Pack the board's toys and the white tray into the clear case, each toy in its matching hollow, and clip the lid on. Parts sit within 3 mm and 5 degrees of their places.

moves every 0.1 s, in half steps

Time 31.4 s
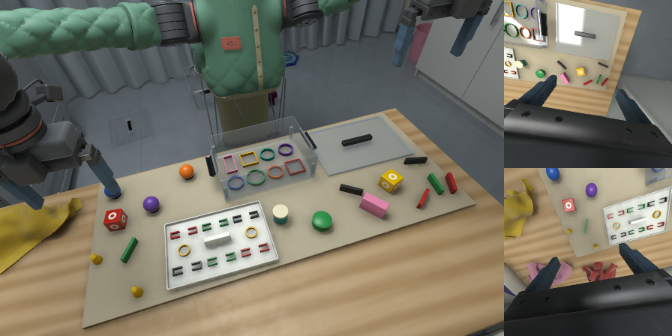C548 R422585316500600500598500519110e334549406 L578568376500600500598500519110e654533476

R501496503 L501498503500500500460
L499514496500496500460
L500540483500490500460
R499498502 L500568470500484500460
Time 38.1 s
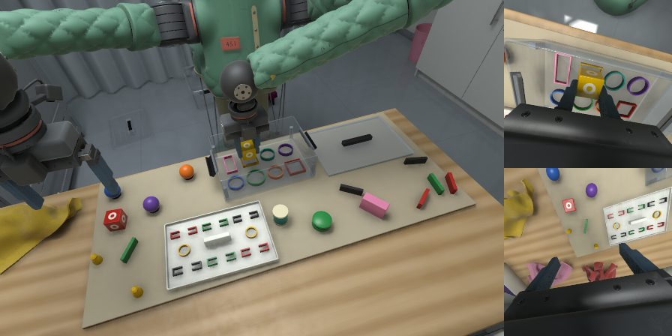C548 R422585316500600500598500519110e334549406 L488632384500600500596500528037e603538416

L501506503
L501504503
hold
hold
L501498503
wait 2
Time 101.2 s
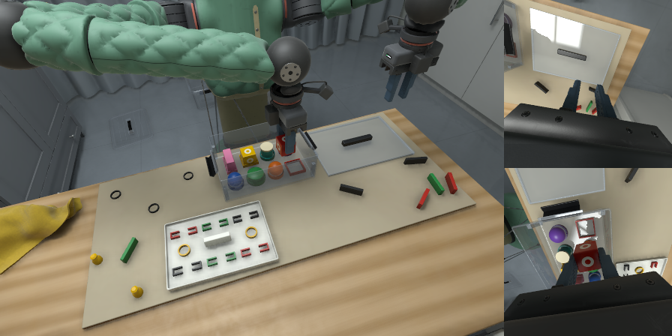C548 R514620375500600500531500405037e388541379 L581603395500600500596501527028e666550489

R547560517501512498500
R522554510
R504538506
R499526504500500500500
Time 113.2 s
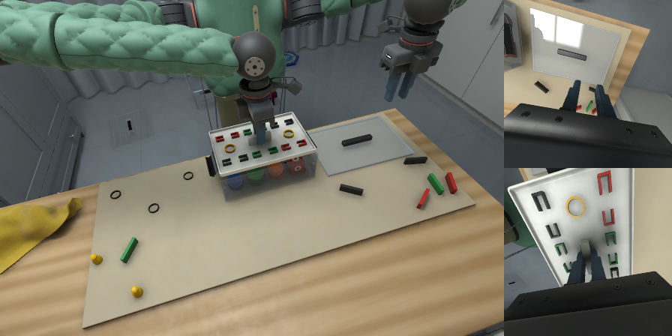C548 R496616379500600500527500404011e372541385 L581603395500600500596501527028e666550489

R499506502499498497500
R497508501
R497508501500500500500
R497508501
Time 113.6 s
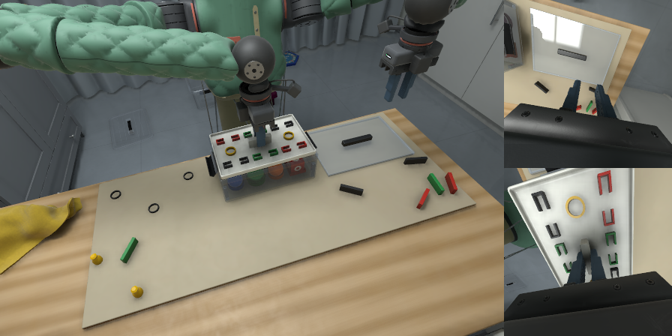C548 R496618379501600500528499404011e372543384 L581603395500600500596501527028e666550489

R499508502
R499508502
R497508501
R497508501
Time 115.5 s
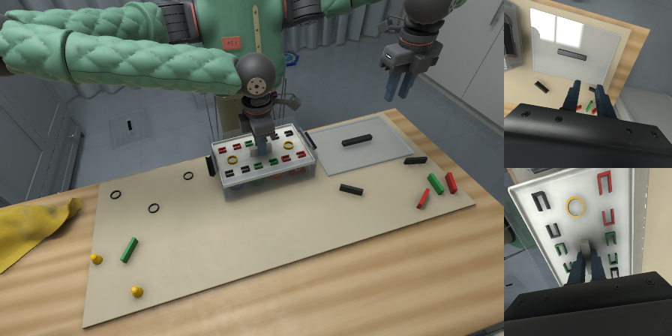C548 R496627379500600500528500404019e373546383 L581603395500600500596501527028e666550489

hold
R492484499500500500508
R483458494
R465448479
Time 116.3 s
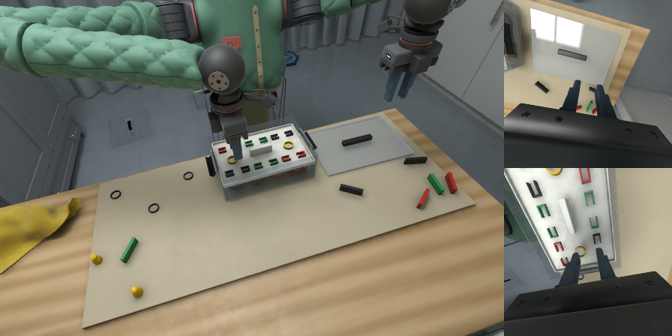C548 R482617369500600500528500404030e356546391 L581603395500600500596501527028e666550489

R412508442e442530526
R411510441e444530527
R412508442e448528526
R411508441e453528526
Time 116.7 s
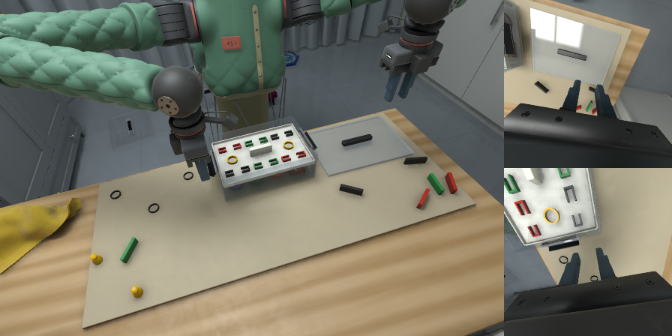C548 R463619356500600500528500404030e342551398 L581603395499600500596501527028e666550489

R409510440e455530526
R412510443e462524525
R412508443
R412508442
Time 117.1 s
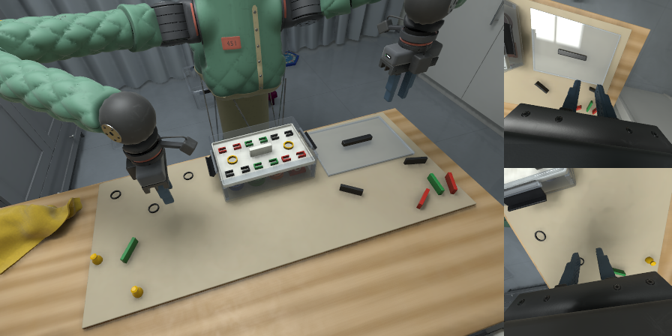C548 R443621343501600500528500404030e332557405 L581603395500600500596500527028e666550489

R411510441
R412508442e479514516
R414506442
R414508442
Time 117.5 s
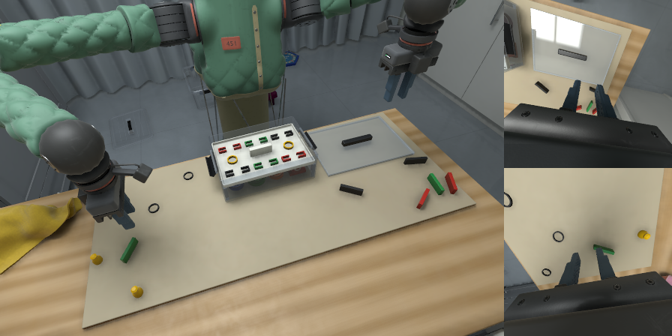C548 R421624328501600500528500404030e325561410 L581603395500600500596500527028e666550489

R414508442
R419508446e495512502
R436506458e501506498
R459506473
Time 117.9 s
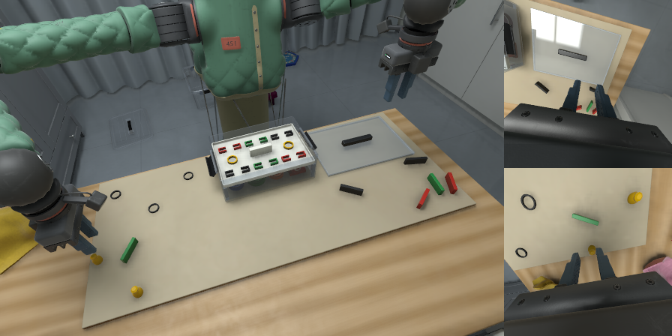C548 R404627316501600500528500404030e322563413 L580602395500600500596500527028e666550489

R481510489
R492510497
R499506502
R501504503
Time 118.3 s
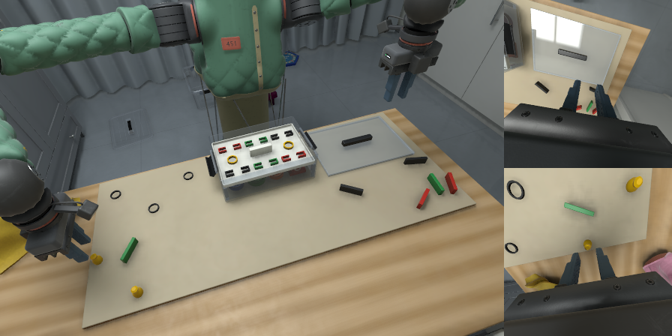C548 R401629315500600500528500404030e322565413 L580602395500600500596500527028e666550489

hold
hold
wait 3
R504496501
hold
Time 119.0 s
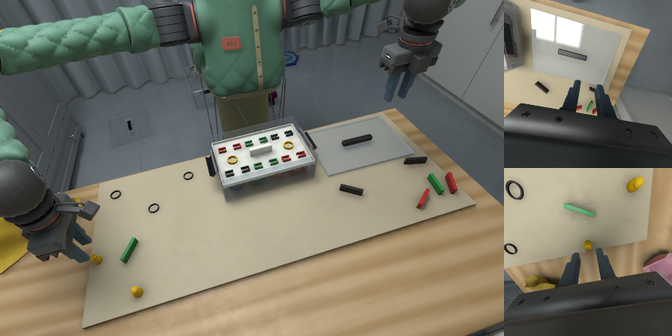C548 R402630315500600500528500404030e322565413 L580602395500600500596500527028e666550489

hold
hold
R501518503
R501536503
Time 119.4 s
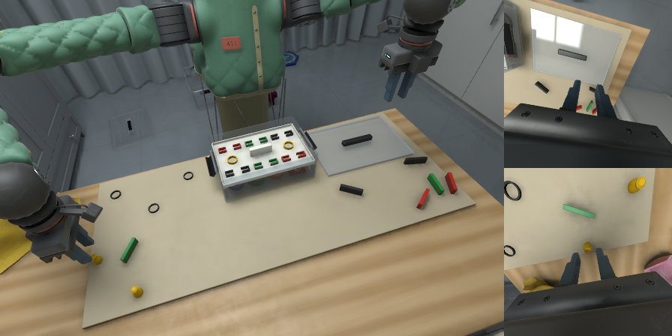C548 R402633315500600500528500404030e322565413 L580602395500600500596500527028e666550489

R501538503
R499526502
R499516502
R501508503
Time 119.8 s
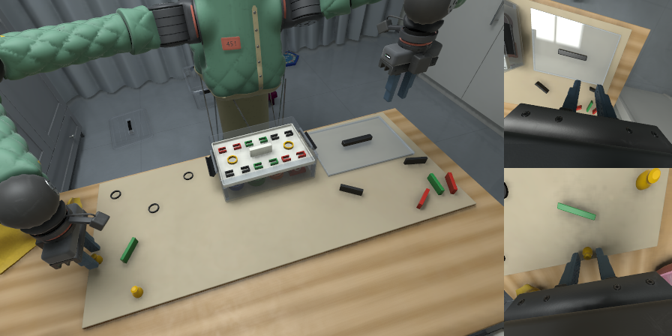C548 R402639315500600500528500404030e322568412 L580602395500600500596500527028e666550489

R501502503
hold
R499496502500500500478
hold
hold
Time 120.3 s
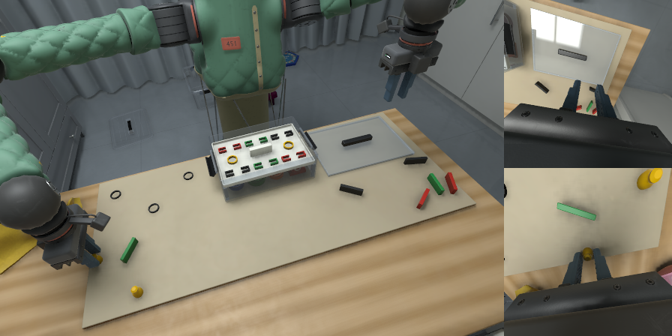C548 R402639315500600500528500404013e322568412 L580602395500600500596500527028e666550489

hold
hold
R501496503500500500496
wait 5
R511472510e509486493
R528448523
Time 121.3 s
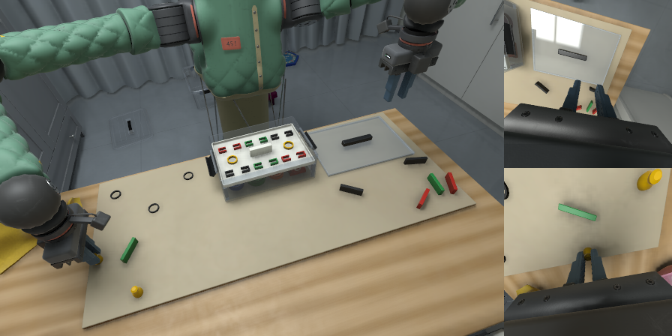C548 R403637315500600500528500404013e322567412 L580603395500600500596500527028e666550489

R553440542
R573448558
R582460567e521478484
R584470568500500500500e524478481
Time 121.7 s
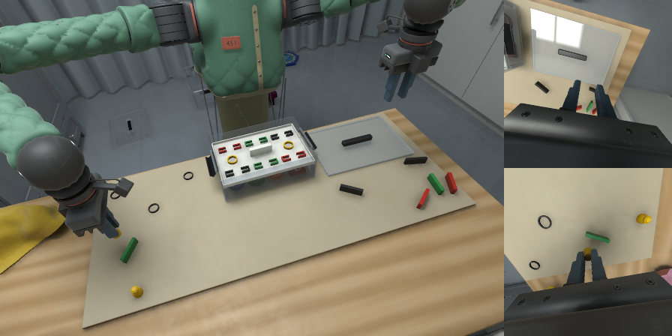C548 R417626326500600500528500404013e324562412 L581602395500600500596500527028e666550489

R584474568e527480478
R588474569
R588474569
R587476571
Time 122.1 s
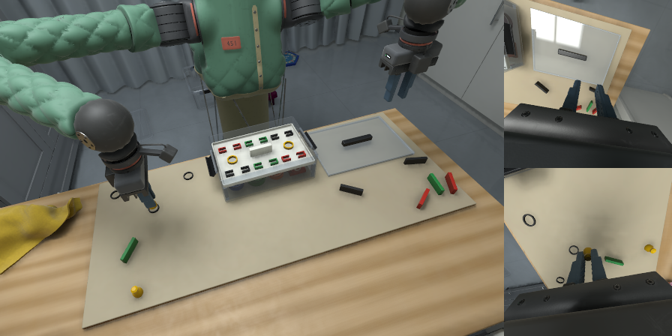C548 R436621341500600499528500404013e329558408 L581602395500600500596500527028e666550489

R584476568e544478467
R584476568e548472466
R584476568e551474465
R584476568e555472464
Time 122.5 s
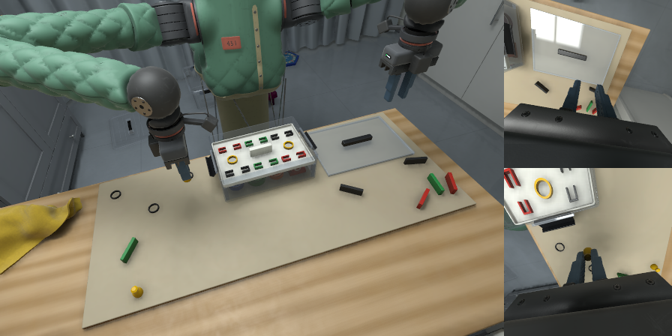C548 R453617354500600500528500404013e338552402 L581603395500600500596500527028e666550489

R586478569e562472463
R582484567e565478461
R572498559e559486464
R559510548e552492467
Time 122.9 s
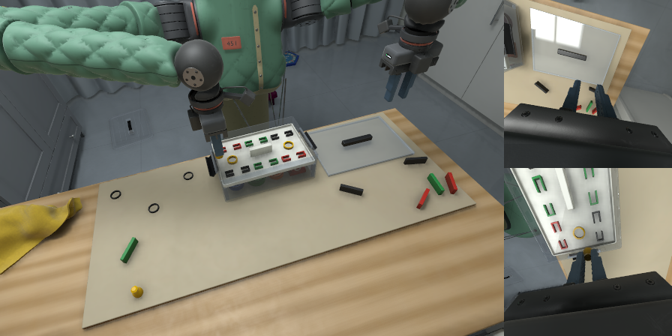C548 R473614370500600500528500404013e350545395 L581603395500600500596501527028e666550489

R532520528e536504477
R514524515
R502520507
R499514502
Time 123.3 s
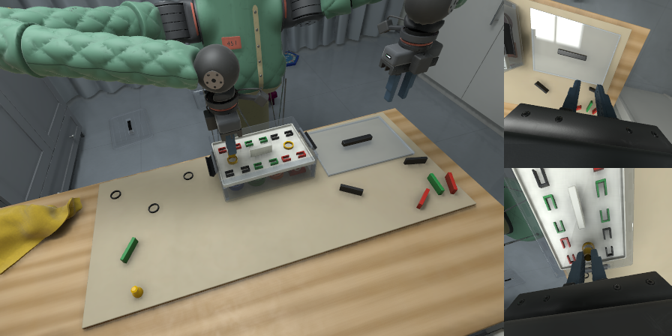C548 R478619374500600500528500404013e354546392 L581603395500600500596501527028e666550489

R497508501
R497504501
R497502501
hold
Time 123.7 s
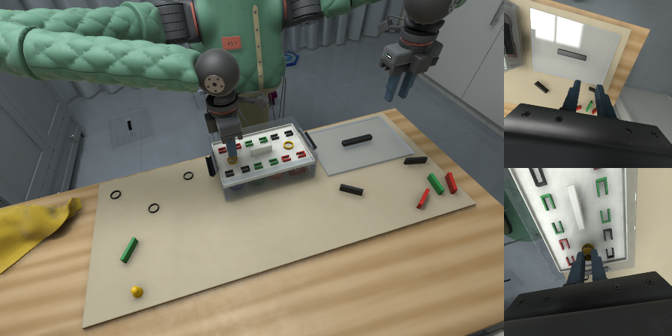C548 R478621374500600500528500404013e355547391 L581603395500600500596501527028e666550489

hold
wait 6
R496498501
hold
hold
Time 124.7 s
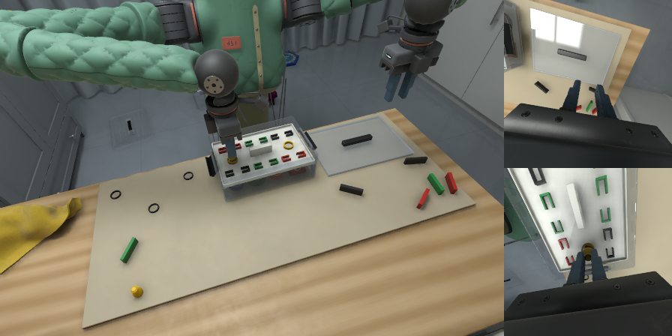C548 R478621374500600500528500404013e354547391 L581603395500600500596501527028e666550489

R497498501
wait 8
R499500502
hold
R499500502
R497502501
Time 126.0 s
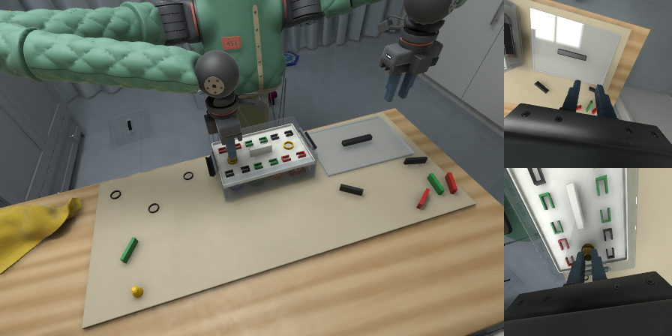C548 R478622374500600500528500404013e354547391 L581603395500600500596501527028e666550489

R497506503
R497510501
R499510502
R499506502
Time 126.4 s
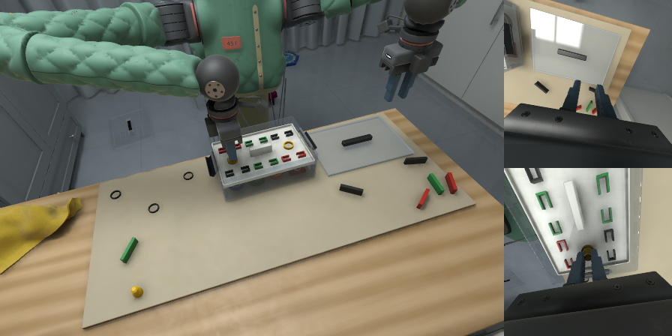C548 R478624374500600500528500404013e354549391 L581603395500600500596501527028e666550489

R497502501
hold
hold
R499498502500500500511
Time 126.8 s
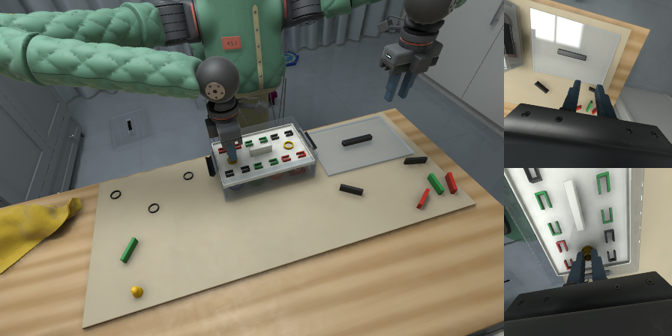C548 R478624374500600500528500404013e354549391 L581603395500600500596501527028e666550489

hold
hold
R497498501
hold
R496476501500494500500
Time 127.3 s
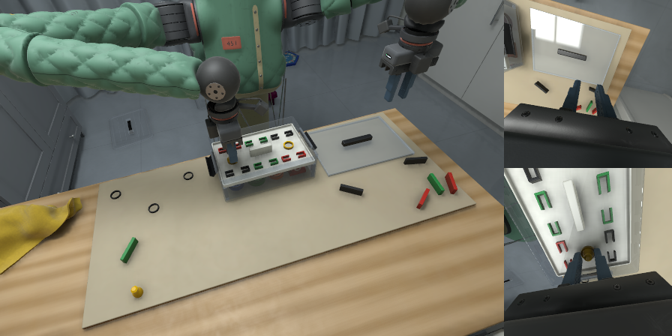C548 R478625374500600500528500404024e354549391 L581603395500600500596501527028e666550489

R492446497500488500500e497482508
R472442477498478499500e481488517
R446456454500468500500e460508522
R425482435500464500500e452526523
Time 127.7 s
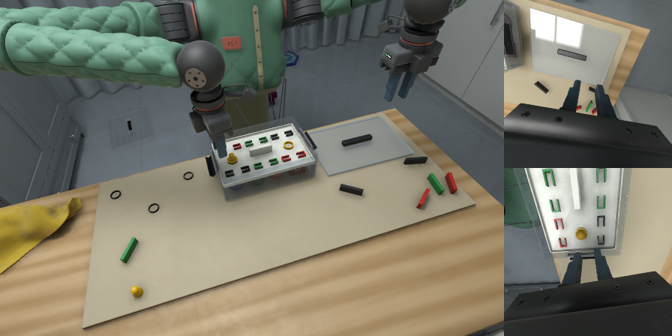C548 R470614366500600500546500411024e349547395 L581603395499600500596501527028e666550489

R418504426500462500500e452534521
R420518427500462500500e458540517
R423520428500462500500e465538515
R422520428500460500500e467534516
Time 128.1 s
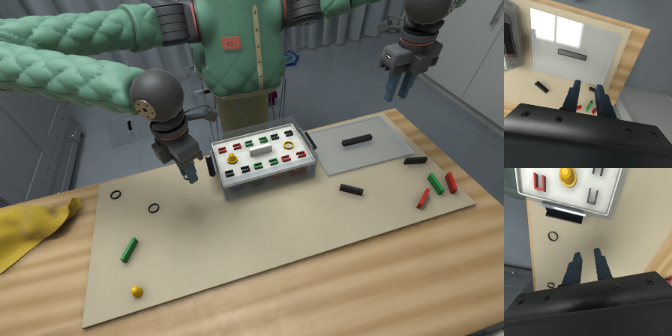C548 R455617352501600500567500426024e338554400 L581603395500600500596500527028e666550489

R418518426497460501500e472534513
R419518429497462501500e477530511
R419520429500462500500e482526509
R420520427500462500500e487524506
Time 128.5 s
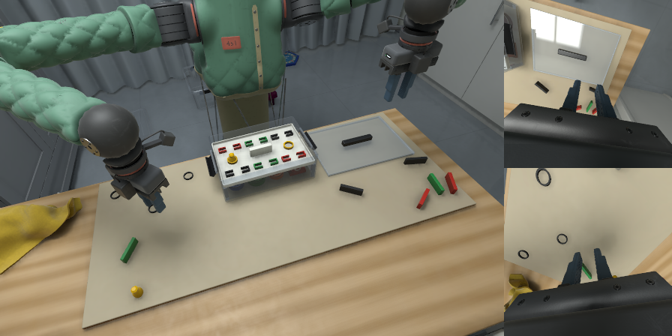C548 R437622336500600500586500448024e331560405 L581603395500600500596500527028e666550489

R422518428497462501500e490524503
R431516437497466501500e496520499
R442512448500470500500
R461512465500480500500
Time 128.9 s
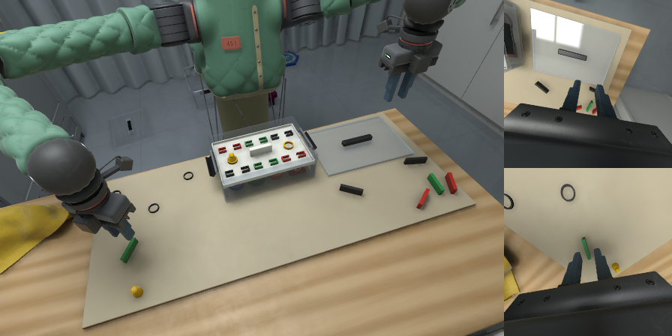C548 R421627321501600501597500474024e328564407 L580602395500600500596500527028e666550489

R483514483497490501500
R495512496
R499506502
R499500502500500500500
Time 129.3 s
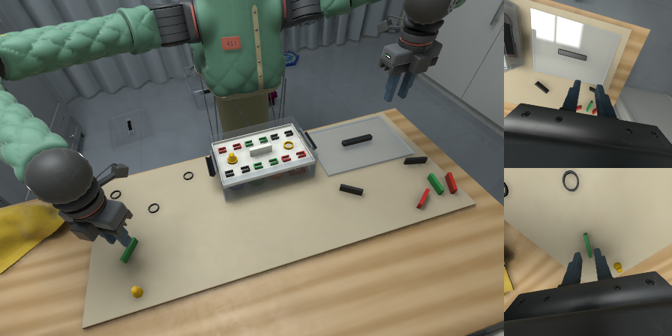C548 R419629319500600500597500477024e328566407 L581602395500600500596500527028e666550489

hold
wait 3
R501498503
R503496503
hold
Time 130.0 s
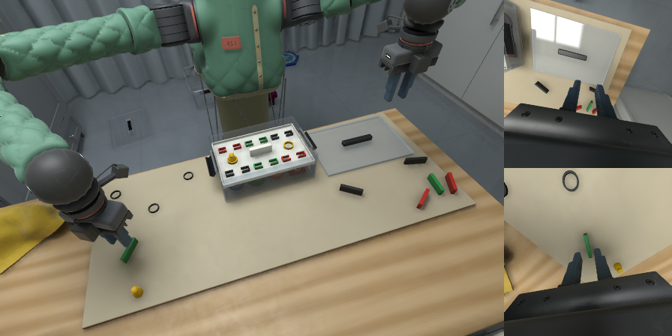C548 R419630319500600500597500477024e328566407 L581602395500600500596500527028e666550489

hold
hold
R500520500
R500542500
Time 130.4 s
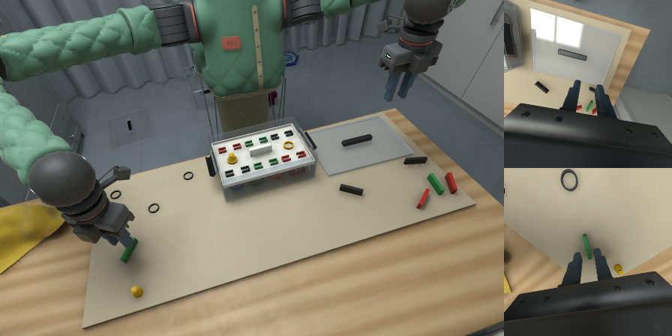C548 R420633319500600500597500477024e328567406 L581602395500600500596500527028e666550489

R499544502
R501532503
R501518503e510506489
R501510503e510500491
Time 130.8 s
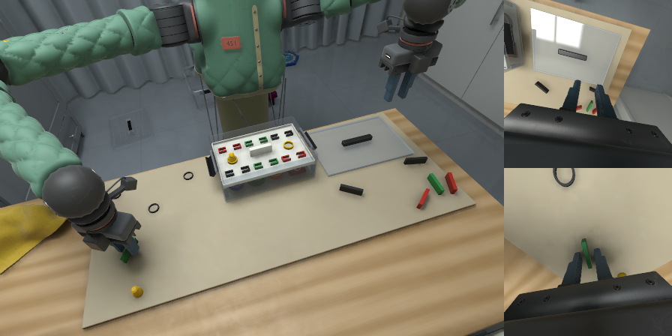C548 R420639319500600500597500477024e328569406 L580602395500600500596500527028e666550489

R499502502
hold
R499496502500500500476
hold
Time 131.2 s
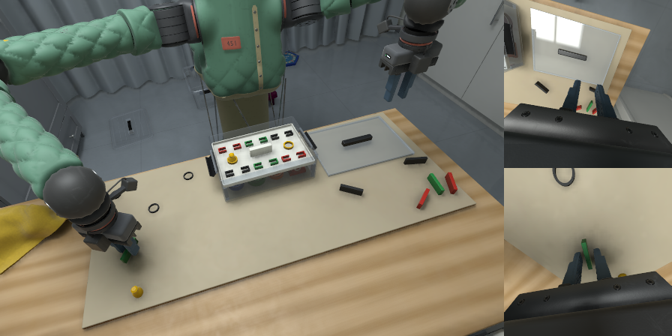C548 R420640319500600500597500477011e328569406 L581603395500600500596500527028e666550489

hold
R499498502
hold
hold
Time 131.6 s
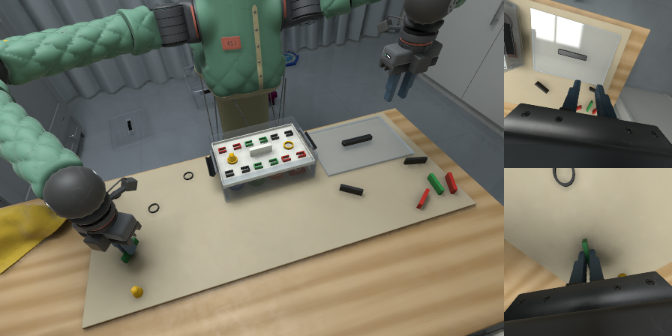C548 R420640319500600500597500477007e328569406 L581602395500600500596500527028e666550489

R503470503
R510440508500502500500
R527420520500510500500
R547418534500520500500e522468486
